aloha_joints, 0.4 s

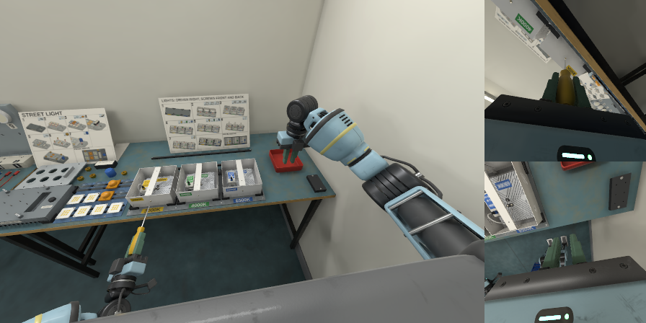R joints 75 30 -49 75 61 -109 33, 558 -258 218, 0 1 -100, 0 -100 -1, 20. L joints 37 58 -92 102 -72 -73 166, 410 323 45, 100 -1 0, 1 84 -54, 25. Torso joints 506. Base. Head -8 42. Camera 112 -12 638, 74 -10 -67, -14 -99 0
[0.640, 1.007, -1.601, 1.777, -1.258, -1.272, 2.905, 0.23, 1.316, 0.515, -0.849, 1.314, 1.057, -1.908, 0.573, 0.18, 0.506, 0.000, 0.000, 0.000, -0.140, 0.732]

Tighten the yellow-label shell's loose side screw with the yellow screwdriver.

[0.650, 1.000, -1.593, 1.762, -1.250, -1.254, 2.910, 0.00, 1.316, 0.515, -0.850, 1.313, 1.057, -1.908, 0.572, 0.18, 0.506, 0.000, 0.000, 0.000, -0.141, 0.730]
